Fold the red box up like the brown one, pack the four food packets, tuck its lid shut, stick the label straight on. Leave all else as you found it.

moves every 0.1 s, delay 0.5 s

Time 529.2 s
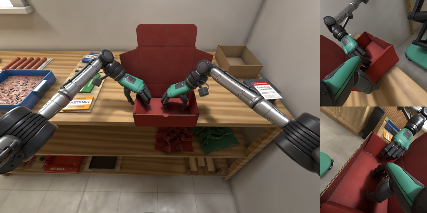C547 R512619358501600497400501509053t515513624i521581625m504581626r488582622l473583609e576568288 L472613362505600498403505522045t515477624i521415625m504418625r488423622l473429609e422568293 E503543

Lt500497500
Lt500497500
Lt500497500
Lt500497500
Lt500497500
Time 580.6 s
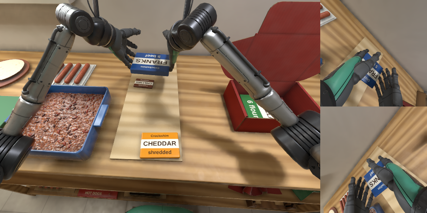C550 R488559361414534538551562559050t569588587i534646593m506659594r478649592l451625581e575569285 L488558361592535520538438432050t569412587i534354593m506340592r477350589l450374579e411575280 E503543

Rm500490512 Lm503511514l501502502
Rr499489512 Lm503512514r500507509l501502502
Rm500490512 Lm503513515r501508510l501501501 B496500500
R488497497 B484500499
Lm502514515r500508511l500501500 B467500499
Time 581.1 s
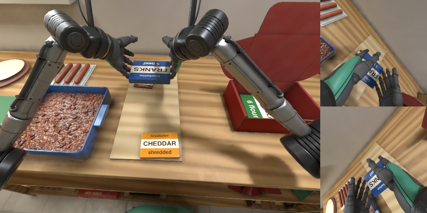C550 R488559351412535533548562562050t569588587i534646593m506658596r477648593l451624582e580571281 L488558350590535526543438434050t569412587i534354593m505340594r477350590l450375580e407578274 E503543

Rm501489513 L512496492m502514516 B453500499
Lr500509511l500500499 B445500499
Lm502515516l500500499 B446501498
Rm501488513l503494507 Lm502515517r500510512l500500498 B454501498
Rr500489512 Lm501516517 B470500499
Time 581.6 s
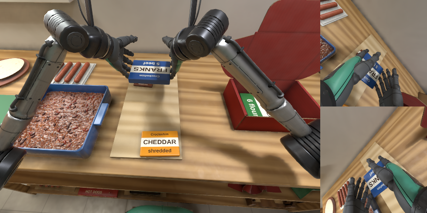C551 R488560350412536532548562562050t569588587i534646593m505658596r477648593l450623582e580571279 L488559350590536525543437435050t569412587i534354593m506341595r477350591l451375580e407577272 E503543

Rm501488513 Lm501516517r500510512l500499498 B487499500
Rl503495506 Lm501516518l500499497 B498493500
Lr500511513 B502482500
Rm501488513r500490511l503496506 Lm501517518l499499497 B501469500
Rm501488514 Lm501517519r500512514 B500458500
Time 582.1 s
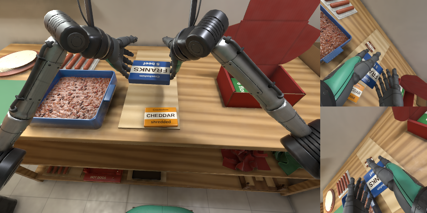C550 R489559351413535533548561562049t569588587i534646593m505658597r477648594l450623583e580571285 L488558351590535526543438434049t569412587i534354593m506341595r477351591l451374579e407578278 E503543

Lm502518519l499499497 B499449500
Rl503496506 Lm502518519 B499442500
Rr500490511 Lm502519520r501513515 B500438500
Rl504496505 B500437500
Rl503497504 Ll500499496 B500438501
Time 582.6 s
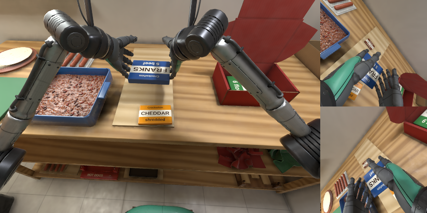C550 R489559351413536533549562562049t569588587i534646593m505658597r477648594l450623583e581571281 L488558350590535526543438435049t569412587i534354593m506341595r477351591l450374578e408578274 E503543

Rr500491511l503497504 Lm501519520r500514515 B500442500
Rm501487514l503497504 B500449500
Rl503497503 Lm501520520 B500459500
Rr500492509 Lr500514516 B500470501
Rr500493508l503498502 Lm501520521r500515516 B500482500
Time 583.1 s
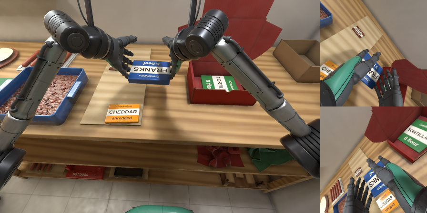C550 R489559351413536533549562562049t569588587i534646593m505657597r477647594l451623583e580571281 L487558350590535527544438435049t569412587i534354593m506342596r477351592l450374578e406578274 E503543

Rl503499501 Lm501520521l499499496
Rl503500500 Lm501521521
Rm502489512r500494507l502500499 Lr500515516
Rr500494506l502501497 Ll500500499
Rr500495506l502502496 Lr500515516l501502503
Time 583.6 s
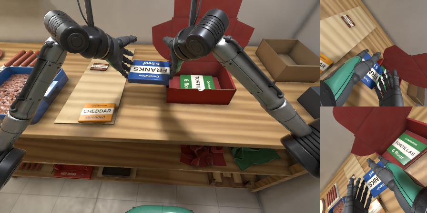C550 R489559351413536533549562561049t569588587i534646593m506656598r477646596l451622585e579571281 L487558351589536527544439434049t569412587i534354593m506342596r477351592l450373578e406578274 E503543

Rr500495506l501503494 Lr500515516l501502504
Rr501494506l500501497 Ll501500500
Rr501493507l499501498 Lm501520519l500499499
Rr501493508l499499503 Ll500501500
Rr501493507l498499503 Ll500501501
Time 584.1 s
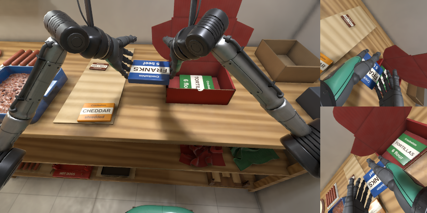C550 R489559351413536534549562561049t569588587i534646593m506657597r477648594l453623582e580571281 L487558351590535527544439435049t569412587i534354593m506343598r477352593l450375580e407578274 E503543

R500499499500500500500m501487515r501494506l499497505 L502499499500500500500r502514514
R495498496501496505500r501494506l499499502 L515498497500504495500l500501501
R487496494502490513500r500497503 L534496494500511487500m502516515r502510510l500500501
R485497493501490513500r500498500 L531498493499511487500m502512512r502506507
R488496496501495507500r501496504 L516497496500506493500m502518518r502512513
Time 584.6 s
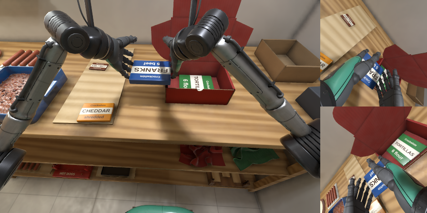C550 R489559351413535534549562561049t569588587i534646593m506658596r477649592l452625580e580571281 L487558351590535527544438435048t569412587i534354593m505343598r476353594l451376581e407578274 E503543

R500498502501497504500m502483521 L521498502500503496500m502521523r502515517
R519499508m502482522l500496506 L539499507m502521521r502514516
R535499511500496506500m502481522 L557499510500504494500m502519519l500502502
R540498511m502482520r501496506l501496506e527499482 L563499510
R539498511m502482520r501495507l501496506e526498482 L563498510
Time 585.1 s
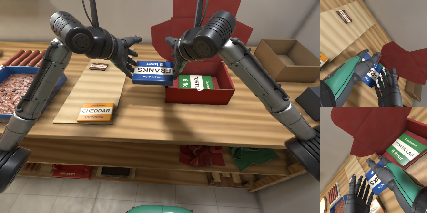C550 R490558350412534532547562563051t569588587i534646593m505661591r476651587l450627577e581572280 L490558350591534525542438434050t569412587i534354593m505341595r476351591l451374579e408578275 E503543

R537498511m502480521r501495508l501495506e523498483 L560497509
R535498511501495506500m502479522r501493509e520499484 L560498509
R535497511m502478522r501493510l501495506 L560498509r502511512e533487516
R530505509r501493510 L556505508m502518518l500501502e525487512
R522515507m502478522r501492510l501495506 L547514505m502518518e521496505
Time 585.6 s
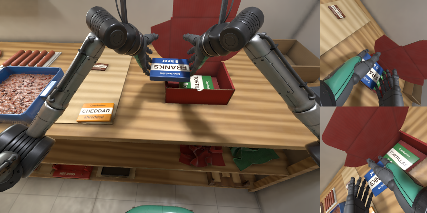C550 R510559356412535533548562562050t569588587i534646593m505660594r477650590l450626579e593570274 L509559356590536527544438435048t569412587i534354593m506344598r477353594l451376582e423577284 E503543

R507526503l500495506 L533525501e515509495
R495532500 L521531498r502511512e506516490
R487535498500495506500m501478521r501493509 L514533496m501517518r502511511l500501501e500518487
R486536498 L513534495m501517517e499519487
R486530498500495507500m501478521 L513527495e500515488
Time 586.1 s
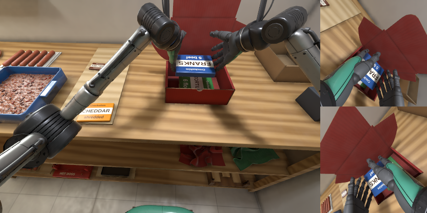C550 R530561362412535533548562562050t569588587i534646593m506658596r477649592l451624581e601568268 L529560362590536527544438435049t569412587i534354593m506343598r477353594l451376581e436571291 E503543

R486522497l501497504 L513520495r502510511e500512491
R485513497m501479521 L514512495r502510511e501508493
R485510497r501494507 L513509496l500500499
R490506497500495503500 L508505496500504497500r502509511
R496505497500495497500l500498503 L502504496500504503500l500500499
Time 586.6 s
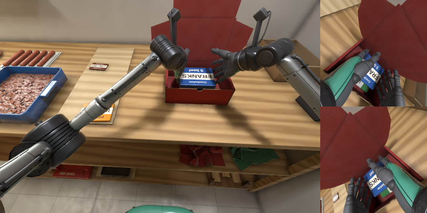C550 R535577363413536533548562562049t569588587i534646593m506657597r477648594l451623583e604572261 L533577363590536527544438435049t569412587i534354593m506343598r477353594l451377583e438576288 E503543

R499504498500496494500 L500503497501504506500m501516516l499499498
R500504498500497494500r500497503l499501499 L500503499501504506500m501513513r501505506
R500503498499497494500m500486512r499503496l499502497 L499503499501504506500m501509509r501501501
R501503498499498493500m501490509r499505494 L498502499500503507500m501507506r501500500l500498497
R500502499500498495500m501494506r499505494l500502497 L498501500500502505500m502504504r500495494
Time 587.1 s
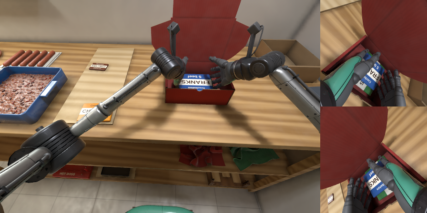C550 R535584363414539531550560563048t569588587i534646593m506654601r478645598l451621585e604574259 L532584363588540526547440435047t569412587i534354593m506346601r478356598l451378585e437578286 E503543

Rm501497502r500503496 Lm502501501r498491490
R500493500m501503497 L501494500m502498499r498491489
R500486500m500505495r500501499 L500487500m502496496
R500481500500500502500m500508492 L500481500501501498500m502496495
R501481499m500511487 L498480500500500498500m499494493e498493505
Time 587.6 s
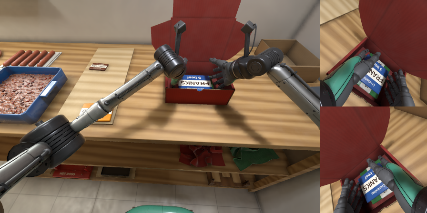C550 R537587362419551530556553563042t569588587i534646593m506643613r477646595l451622584e604572261 L530586362583551524552447434044t569412587i534354593m505353609r479361604l451378585e437576288 E503543

R503471499500500504500m500510488 L496471500500500497500m498493492e496491506
R506458500500499505500 L494459500500500495500e496488508
R507449500501499507500m500506492 L493450500500500493500m499497496e497487508
R507449499501500507500 L492449501500500492500e498486508
R505464499500500506500 L494464500
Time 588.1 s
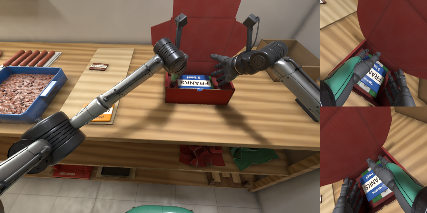C550 R537581362418549529555554564045t569588587i534646593m506648608r477648593l451622585e604571262 L530580362584549524551446433046t569412587i534354593m507349605r477354596l451378585e437574290 E503543

hold
R500498500 L500498500
L500500501500500499500
hold
hold
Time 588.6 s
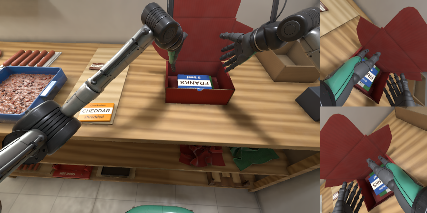C550 R539560362414541529550558564047t569588587i534646593m506654602r477648593l451622585e605566265 L527559363588541524546441433048t569412587i534354593m505344599r477354596l451378585e436569293 E503543

B499501500
B495505500
B487512500
B479520500
B472527500
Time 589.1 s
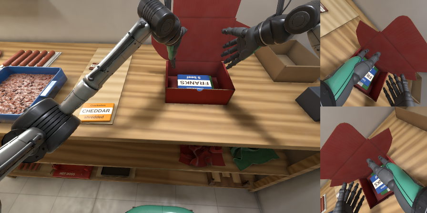C550 R540558362413540529548559564047t569588587i534646593m506654602r477648593l451622585e605565266 L527558363589540524545441433048t569412587i534354593m505344599r477354596l451378585e436568293 E503543

B466532500
L498498498500500500500 B461536500
B458539500
B456542500
B456542500
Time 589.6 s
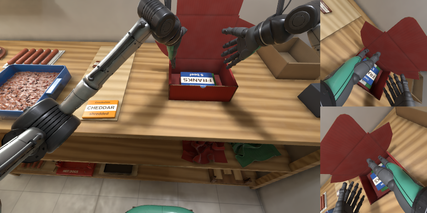C550 R540558362413540529548560564047t569588587i534646593m506654602r477648593l451622585e605565265 L527558362588540524545441433048t569412587i534354593m505344599r477354596l451378585e435568293 E503543

B457541500
L500500500 B459538501
B463535501
B468530500
B475524500
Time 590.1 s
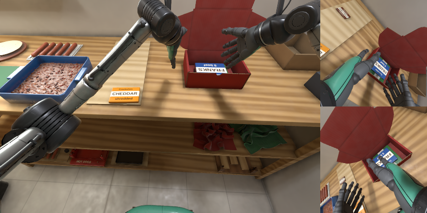C550 R540558362413540529548559564047t569588587i534646593m506654602r477648593l451622585e605565266 L527558362588540524545441433048t569412587i534354593m505344599r477354596l451378585e436568293 E503543

B482517500
B491509500
hold
hold
R483504508495501502500 L484503508495499499500
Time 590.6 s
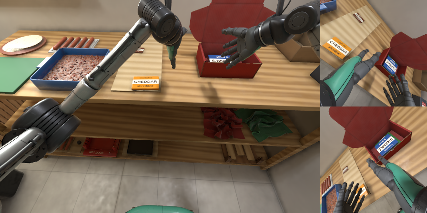C550 R540558362413540529549559564047t569588587i534646593m506654602r477648593l451622585e606565266 L527557363589540524545441433048t569412587i534354593m505344599r477354596l451378585e437568294 E503543

R462504513490501503500 L464504512490497497500
R447504516487501504500 L449505516487496496500
R448505518487501504500 L450506517487496496500
R451506518487502504500 L453506517487497497500
R453506517488502504500 L456506516487497497500e482494499
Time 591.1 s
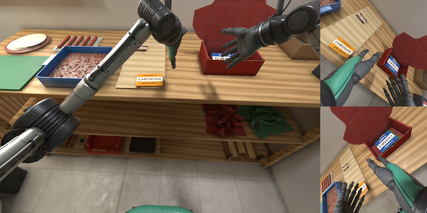C550 R539559362413540529549560564047t569588587i534646593m506654602r477648593l451622585e605565265 L527558362588540523545441433048t569412587i534354593m505344599r477354596l451378585e436568293 E503543

R453506516488502504500 L455506516487496497500
R453509516488501504500 L454508516488496497500
R456513515489501503500 L458513514489497497500
R462518512491501503500 L465519512490497497500
R474525508494502502500 L480526508493498498500
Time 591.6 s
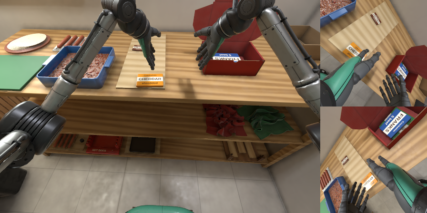C550 R515561371411539522545575548047t569588587i534646593m506654602r477648593l451622585e588564281 L504561370590540520544425451048t569412587i534354593m505344599r477354596l451378585e428568292 E503543

R486529504497501501500e490506500 L492530504
R495522501e498505498 L500522500
R499509500
L500499500
hold
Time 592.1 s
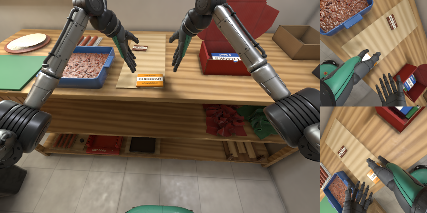C550 R493569378409538516541586531047t569588587i534646593m506654602r477648593l451622585e566559292 L484569378591538517541414470048t569412587i534354593m505344599r477354596l451378585e421567290 E503543

hold
hold
R497501497 L497501497
R494505494 L495504494500499500500
R493514495 L496514494
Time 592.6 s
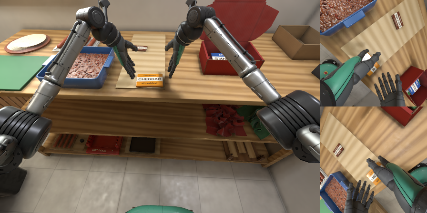C550 R491575378409538516541586530047t569588587i534646593m506654602r477648593l451622585e565561292 L483574378591538517542414470048t569412587i534354593m505344599r477354596l451378585e421569289 E503543

R494522498 L502522497
R494521500 L506522499
R492514500 L509514500
R491505499500500501500 L509505500500500499500
R490501499500500502500 L510502500500500498500m500499498r500497496
R490500500500500503500 L511501500499500496500m499499498
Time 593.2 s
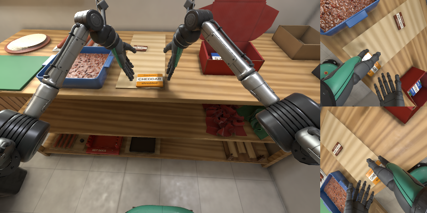C550 R489577377409538516541586530047t569588587i534646593m506654602r477648593l451622585e565562291 L482577377591538518542414471048t569412586i534354593m505344599r477354596l451378585e419571287 E503543

R489500500500499504500m499503496 L511501501499500495500r500498498
R491500500m498501498r499498503 L509502501m499499498r499501501
R493500500 L508501500500501496500
R494496500m498498502r499495507 L507497500m498501502
R495489500m498497503r499494508 L506490500m498502502
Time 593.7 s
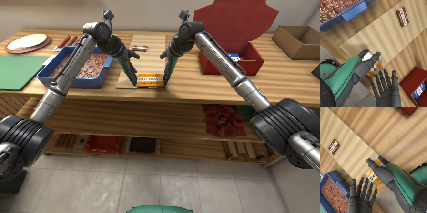C550 R486583377408537516540586531049t569588587i534646593m507656599r477649591l451622585e562565291 L485582377591538519542414470049t569412587i534354593m506343597r477351592l451378585e421573287 E503543

R495476500500501504500m498497503r500494508 L506477500500502496500m498503504r499503504
R495464499500502504500m499497503r500493509 L505464499500503496500m499506507r500504505
R494457498500502504500m499497503r500492510 L505457499501504496500m500507509e502482511
R494456498500502504500m499496503r500492511 L505457500501504496500m501508510r501505506e502481512
R493457498500502504500m499497502r500491511 L506457500500504496500m501508510
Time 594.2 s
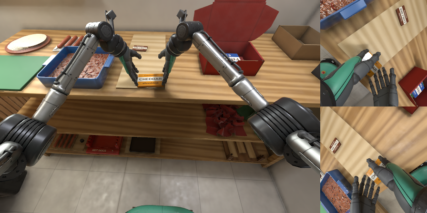C550 R484582377408537515540586530050t569588587i534646593m506660594r477651588l451622584e561564291 L487582377591538519542414471050t569412586i534354593m506340593r477349589l451378585e422573287 E503543

R493460499500502504500m499497502r500490512 L507460500500504496500m501509511r501504505
R494471499m499496505r501489514 L507472499m500508511r501503504
Rm499498503 Lr501503503
R493496498500500504500m500498504r502488515 Lm499509511r500502502
Rm500496506r502487516 Lm499509512
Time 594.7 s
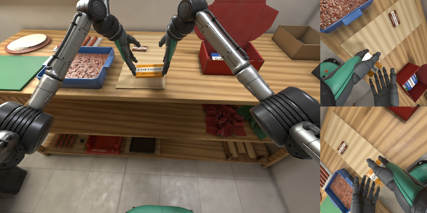C550 R484567377409536519541587529050t569588587i534646593m506659595r477651589l451622584e561558293 L486567377592537516540414470050t569412586i534354593m505340593r476350590l451378585e422566291 E503543

Rm500495507r502486517 Lr499502501
Rm500493510r503485518 Lm499510512r499501501
Rm500492511r503485518 Lm498510512r499501500
Rm500492511r503484518 L507498498m498510512r499501500 B500498500
R493498499 Lm498511514r499501500 B503491500
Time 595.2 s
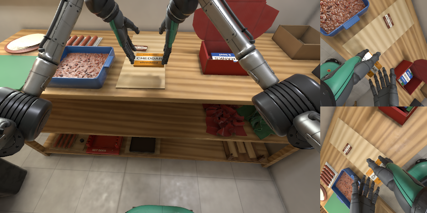C550 R484557377409537521542587528050t569588587i534646593m505660592r476651588l451622584e560553295 L487556377592537513540414469049t569412586i534354593m506341595r477350591l451378585e423560295 E503543

Lm498512515r499501500 B508480500
Rr502486515 Lm498513516 B514468500
Lm498513515r498501500 B518458500
Rr503486515 Lr498501500 B521450500
Lm498514516 B524443500
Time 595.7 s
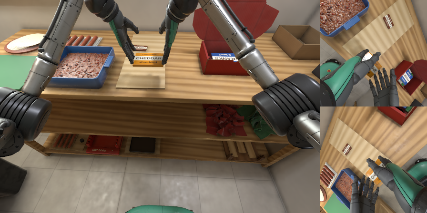C550 R485557377410538521542586527049t569588587i534646593m506657597r477648593l451622584e561553295 L486556377592538513540414469050t569412586i534354593m506341594r477349589l451378584e424560295 E503543

R493497499 Lm499515517 B526438500
Lm499516518r499501500 B527435500
L510499499r499501499 B527434500
Rr503487514 Lm499517518 B527435500
Rm500495506 Lm499517519 B526438500
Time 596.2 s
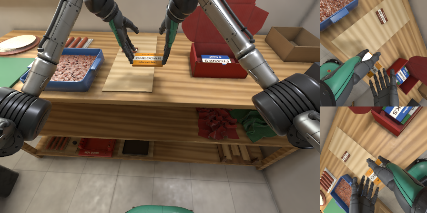C550 R485557377410538521542586527049t569588587i534646593m506657598r477648594l451623584e563553296 L486556377592538513540414469050t569412586i534354593m506341594r477349589l451378584e426560296 E503543

Lm499518519r499500499 B524443500
Lm498518519 B521450500
Lm498519520r498500498 B518459501
Lm498519520r498500498 B514468500
Rm500496506 B509479500
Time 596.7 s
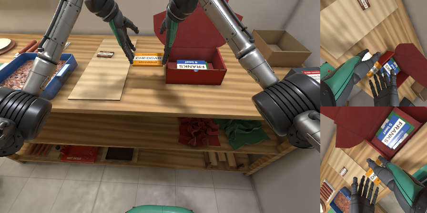C550 R485557377410538521542587527049t569588587i534646593m506657598r477648594l451623584e562553296 L486556377591538513541414469050t569412587i534354593m506341595r477349589l451378584e426560296 E503543

Lm498520521 B504490500
Lr498499497
hold
Lm498521522
Rr503487514 Lr499499497
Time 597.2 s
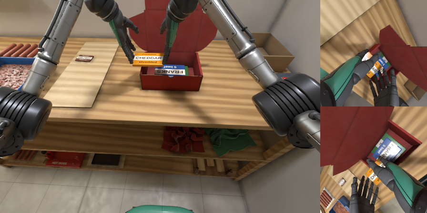C550 R485557377410538521542587527049t569588587i534646593m506657598r477648594l451623584e559553295 L486556377591538514541414469050t569412586i534354593m506341595r477349589l451377584e422560294 E503543

Lr499499497
Lm498522522r499499497
Lm497522522r499499496
hold
Rm500495506 Lm496522522
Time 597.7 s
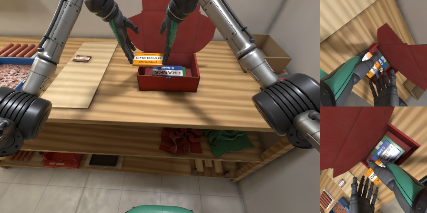C550 R485557377410538521543586527049t569588587i534646593m506657598r477648593l451623583e560553295 L486556377592538514540414468049t569412586i534354593m506342596r476349589l451377584e424560295 E503543

Lm496523522
R500500500500500500500 L500500500500500500500r500498496
R493498497501499502500 L500498496500501498500
R476494492503498509500 L502495489499502491500r501501501
R470493490504498511500r503490511 L506495486499503488500m497515514r501502503
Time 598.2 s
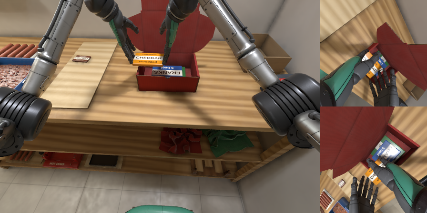C550 R485557377410538521543586527049t569588587i534646593m506657597r477648593l451623583e560553295 L486556377591538514541414468049t569412586i534354593m507342596r476349589l451377583e423560295 E503543

R484494496503499507500 L508498493499502493500m495518518r501502503
R504497504501499504500 L519499503499501496500r500503504
R524499512m500492511r503484519 L537500512499501496500m495522522
R536500516501499505500m500492510 L551500516m495520520r500502503
R540499518m500492510r503484518 L557500516499502495500r501502502
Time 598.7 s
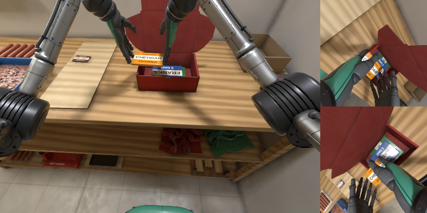C550 R483557376410538521543586527049t569588587i534646593m505657597r477648594l451623583e559553295 L484556376591538514541415468048t569412587i534354593m507344599r476350590l451377583e422560294 E503543

R534504515m500492510 L551505513m495519518
R521514511m500492509 L539516508m494519518r501502502
R508526506m500492509 L527527504m494518517r501502501
R498532503 L517533500r501501500
R492531501 L512531498r502501500
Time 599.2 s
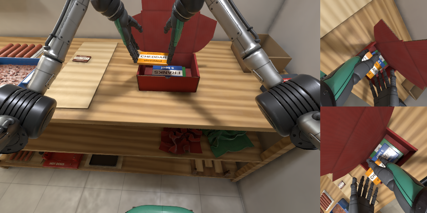C550 R491557379410538521543586527050t569588587i534646593m506658596r477649592l451623583e563553295 L492556379591538514540414468048t569412586i534354593m507344599r476352593l451377583e428558296 E503543

R490524499r503485516e501515494 L510525497m494517516r502501499
R490516499m500493509e501511495 L510517497m494516516r502500498
R491510499 L509511497m494517516r502500498
R493507499501499503500 L507508497499501497500
R496504499501499498500r503486514 L504505497499501502500r501499499
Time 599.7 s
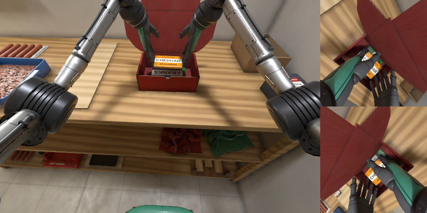C550 R505566384410538522543586527049t569588587i534646593m506657597r477648593l451623583e568557293 L505566384591538513541414468048t569412586i534354593m506344600r476352594l451377583e438558298 E503543

R499504499500499492500r503487513 L501505498500501507500m496518518r500501503
R502505500500499488500m500497504r503489510 L498506499500501512500r499501503
R503504500500499488500m499500500r502493507 L497505499500501512500m499512511r499502504
R502502500m500505494r502496503 L498502499500500507500m500505505
R501497499m500506493r501500500 L499497499m500499500
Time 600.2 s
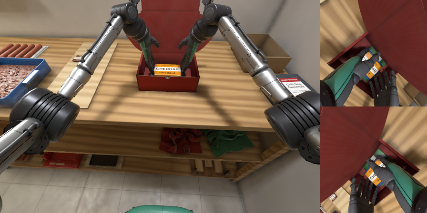C550 R505576384411540522545585527048t569588587i534646593m506655601r477646596l451623583e568560291 L505575384591540514542415468048t569412586i534354593m504344598r478351590l451377583e437562296 E503543

R501490500r500503497 L500489499500500499500m503491493
R501483500m500503496r498510491 L499483500500500498500m504487487
R501481500500500501500r497510489 L499481500m504489487
R503478499500500503500r498508491 L497478500499500497500e497489504
R505471499500500505500r499503496 L495471500499500495500
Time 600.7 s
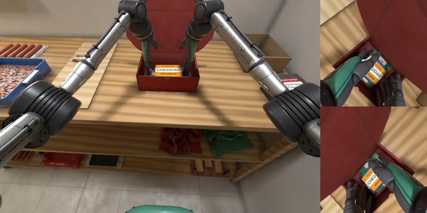C550 R506579384419555520558577527046t569588587i534646593m505651605r480636606l451623583e567557293 L504578384583555513556424467041t569412586i534354593m501358613r477352593l451377583e439559298 E503543

R508464499501500507500 L492464501500500493500m500497496
R508462499501500507500 L492462500500500493500
R507468499501500506500 L493468500500500494500
R504482499500500504500 L496483500
R501495500 L499495500
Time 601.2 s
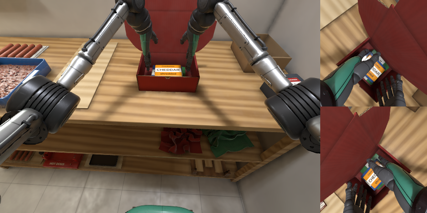C550 R507570384417552520556578527049t569588587i534646593m506657597r478646596l451623583e568553294 L503569384584552513553422468047t569412586i534354593m506346602r477352593l451377583e438555299 E503543

hold
hold
hold
hold
R510497490e514504495 L483496485500501500500
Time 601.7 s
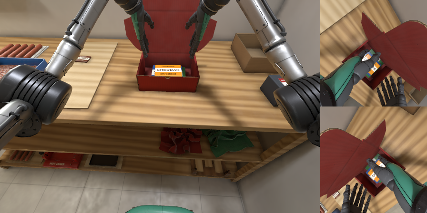C550 R510556383413544521548583528049t569588587i534646593m506657597r477648594l451623583e569550295 L500555384589544513546417468048t569412586i534354593m506344600r477352593l451377583e437551300 E503543

R521496481e525509491 L467494472501502502500
R527495475500500501500 L456494467505506506500
R526495474 L458496470508512511500
R527495476 L460498476511517515500
R527495477500499501500 L464500482512519517500
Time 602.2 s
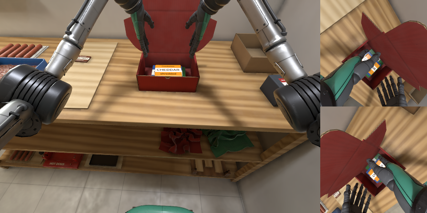C550 R511556383412544521548583528049t569588587i534646593m506657597r477648594l451623583e570550294 L499555382589544513546417467048t569412587i534354593m506344600r477352593l451377583e435552299 E503543

R526495477 L467502486513520518500
R526495476 L470502487513520518500
R526495475500500501500 L471501487514519518500e472494487
R526495475 L472501487514519518500
R527495476500499501500 L472502488514519518500
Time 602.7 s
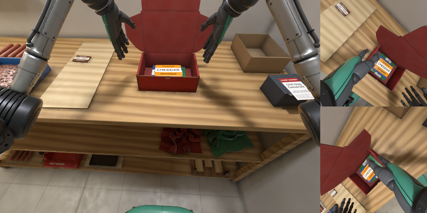C550 R523553372412543521547583528049t569588587i534646593m506657597r477648594l451623583e582556289 L480554370582557505551431450048t569412587i534354593m506344600r477352593l451377583e420558294 E503543

R527495476499499501500 L472503488513519518500
R527495477 L472503488513519518500
R526495477500500501500 L472503487513519518500
R526495476500499501500 L472503486514519518500
R526494476500499501500e525495475 L472503486514519518500
